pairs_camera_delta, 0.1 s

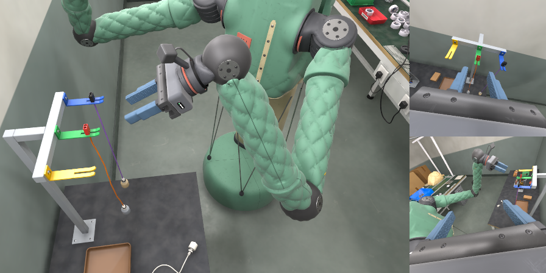R -249 -460 764, 61 78 -14, -76 53 -38, 110. L -144 -57 581, -88 38 28, -14 -77 63, 45. Camera 978, 1 -63 -77

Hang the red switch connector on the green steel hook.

R: position x=+0 y=+0 z=+0 | L: position x=+6 y=-2 z=-1 rotation rx=+0.1 ry=+0.2 rz=+0.0
